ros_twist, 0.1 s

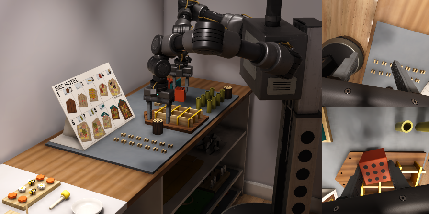R 395 -302 890, 1 -1 -100, -95 32 -1, 48. L 540 241 963, 0 0 -100, 86 -52 0, 68. Base. Camera 658 1949 1681, -7 -93 -36, -100 7 0

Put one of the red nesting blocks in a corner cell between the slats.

right_twist: {linear: {x: -0.014, y: 0.224, z: 0.040}, angular: {x: -0.02, y: -0.01, z: -0.30}}
right_gripper: {position: 0.039}
left_twist: {linear: {x: 0.000, y: 0.000, z: 0.000}, angular: {x: 0.00, y: 0.00, z: 0.00}}
left_gripper: {position: 0.068}
cmd_vel: {linear: {x: 0.000, y: 0.000}, angular: {z: 0.00}}
